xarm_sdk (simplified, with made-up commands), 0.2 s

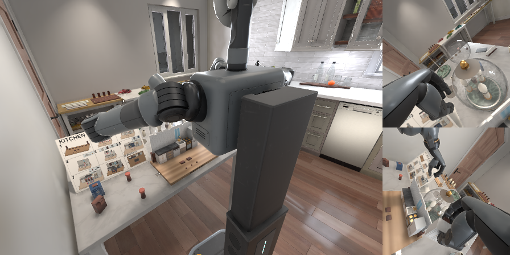R 500 -153 1229, 1 0 -100, 70 71 1, 28, tips 17 23 124, 26 70 125, 6 63 123, -14 43 56. L 559 135 1183, 6 0 -100, -100 -7 -6, 18, tips 17 -30 123, 25 -64 125, 6 -64 124, -13 -40 67. Base. Camera -347 388 1524, 79 -42 -45, -49 -87 -5
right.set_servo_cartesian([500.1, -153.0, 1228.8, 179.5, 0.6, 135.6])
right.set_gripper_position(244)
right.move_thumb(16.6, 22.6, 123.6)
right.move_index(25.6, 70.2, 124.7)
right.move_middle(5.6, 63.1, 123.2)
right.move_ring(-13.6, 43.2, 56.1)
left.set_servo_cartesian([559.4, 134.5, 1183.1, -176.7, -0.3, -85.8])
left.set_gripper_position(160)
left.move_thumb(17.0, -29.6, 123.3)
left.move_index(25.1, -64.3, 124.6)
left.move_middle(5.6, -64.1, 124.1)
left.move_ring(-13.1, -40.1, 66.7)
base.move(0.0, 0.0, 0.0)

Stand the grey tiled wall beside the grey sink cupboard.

right.set_servo_cartesian([497.6, -102.3, 1219.7, 179.0, 0.4, 129.1])
right.set_gripper_position(107)
right.move_thumb(19.6, 40.6, 119.6)
right.move_index(24.7, 57.3, 121.8)
right.move_middle(5.6, 60.1, 122.2)
right.move_ring(-13.4, 43.3, 56.1)
left.set_servo_cartesian([563.6, 183.2, 1196.9, -177.1, 0.0, -86.8])
left.set_gripper_position(163)
left.move_thumb(17.1, -29.7, 123.3)
left.move_index(25.5, -65.1, 124.0)
left.move_middle(5.6, -64.1, 124.2)
left.move_ring(-13.2, -40.0, 66.2)
